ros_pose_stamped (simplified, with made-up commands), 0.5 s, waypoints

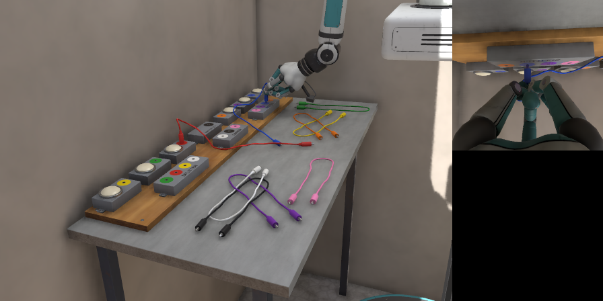R 579 -304 81, 81 0 -58, 49 55 68, 18, tips 0 20 116, -4 5 131, 5 7 143, 15 -16 89, -9 -2 143. Base. Camera 78 1074 473, 41 -83 -38, -91 -42 -5
pose: {position: {x: 0.5791, y: -0.3044, z: 0.0813}, orientation: {x: 0.422, y: 0.782, z: 0.217, w: 0.404}}
gripper: {position: 0.0182}
thumb: {thumb_x: 0.0000, thumb_y: 0.0204, thumb_z: 0.1157}
index: {index_x: -0.0042, index_y: 0.0055, index_z: 0.1306}
middle: {middle_x: 0.0052, middle_y: 0.0074, middle_z: 0.1435}
ring: {ring_x: 0.0152, ring_y: -0.0157, ring_z: 0.0886}
little: {little_x: -0.0090, little_y: -0.0023, little_z: 0.1433}
base: {forward: 0.0000, left: 0.0000, turn_left: 0.000}

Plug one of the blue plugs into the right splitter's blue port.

pose: {position: {x: 0.5802, y: -0.3037, z: 0.0851}, orientation: {x: 0.422, y: 0.783, z: 0.216, w: 0.402}}
gripper: {position: 0.0149}
thumb: {thumb_x: 0.0000, thumb_y: 0.0242, thumb_z: 0.1119}
index: {index_x: -0.0152, index_y: 0.0054, index_z: 0.1175}
middle: {middle_x: -0.0012, middle_y: -0.0005, middle_z: 0.1374}
ring: {ring_x: 0.0123, ring_y: -0.0166, ring_z: 0.0930}
little: {little_x: 0.0003, little_y: 0.0016, little_z: 0.1370}
